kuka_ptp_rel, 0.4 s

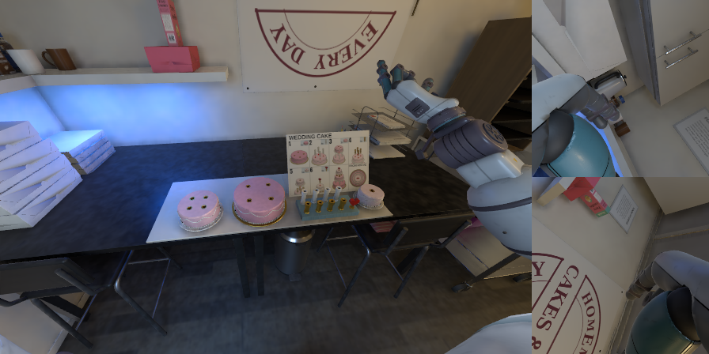R joints 2 59 40 127 -16 -11 -7, 608 -577 1401, 73 -55 41, 47 84 29, 85, tips 21 -14 152, 22 129 153, 9 54 93. L joints 54 18 28 139 23 -76 88, 619 424 1442, 88 -45 16, -44 -89 -9, 119, tips 21 13 152, 30 -130 154, 6 -130 154. Torso joints 493. Base. Head -18 37. Camera 190 -27 1473, 75 -25 -61, -32 -95 0

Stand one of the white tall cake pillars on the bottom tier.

R: PTP_REL {A1 -6.65, A2 3.56, A3 3.64, A4 0.29, A5 19.70, A6 -14.85, A7 26.67}
R: GRIP(85.4)
L: PTP_REL {A1 -0.06, A2 -0.03, A3 0.00, A4 0.02, A5 -0.01, A6 0.02, A7 -0.02}
